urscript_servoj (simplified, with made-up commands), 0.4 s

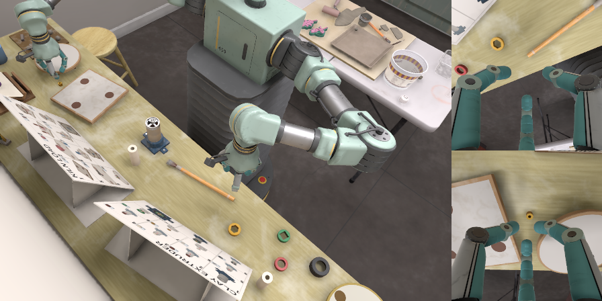R joints 104 63 -121 75 -104 88 -78, 503 -517 73, 0 0 -100, -48 -88 0, 26, tips 0 -21 147, 18 10 147, -18 10 146. L joints 109 62 -98 122 -115 114 -63, 400 298 194, 0 0 -100, 8 -100 0, 52, tips 0 34 147, 29 -17 147, -30 -17 147. Torso joints 366. Base. Camera 807 523 989, -46 -32 -83, -68 73 10
right: servoj([1.8133, 1.0938, -2.1058, 1.3043, -1.8232, 1.5394, -1.3675])
right: rq_move(209)
right: set_thumb([0.000, -0.021, 0.147])
right: set_index([0.018, 0.010, 0.147])
right: set_middle([-0.018, 0.010, 0.146])
left: servoj([1.9017, 1.0752, -1.7048, 2.1224, -2.0091, 1.9819, -1.0983])
left: rq_move(161)
left: set_thumb([0.000, 0.034, 0.147])
left: set_index([0.029, -0.017, 0.147])
left: set_middle([-0.030, -0.017, 0.147])
set_torso([0.366])
set_base([0.000, 0.000, 0.0000])

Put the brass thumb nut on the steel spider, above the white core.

right: servoj([1.7880, 1.0927, -2.0954, 1.2776, -1.8164, 1.5243, -1.2944])
right: rq_move(208)
right: set_middle([-0.019, 0.011, 0.146])
left: rq_move(162)
left: set_thumb([0.000, 0.033, 0.147])
left: set_index([0.030, -0.017, 0.147])
set_base([0.000, 0.000, 0.0002])
